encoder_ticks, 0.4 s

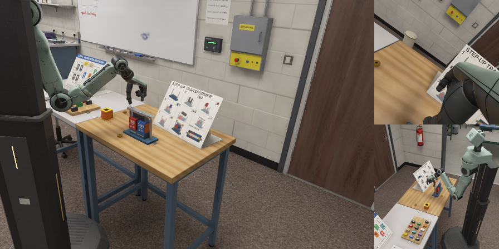R joints 68 7 121 16 -95 -20, 331 -415 1064, 1 2 -100, 75 -66 -1, 43, tips 19 15 149, 19 101 150, 7 52 90, -14 48 80. Torso joints 796. Base. Camera -1127 -687 1569, 92 -2 -40, 1 -100 7
2818,2132,3426,2231,968,1825,43,19,15,149,19,101,150,7,52,90,-14,48,80,796,0,0,2048

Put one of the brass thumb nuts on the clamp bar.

2647,2109,3389,2120,1065,1961,29,19,23,149,19,90,150,8,53,91,-14,48,80,796,0,0,2048
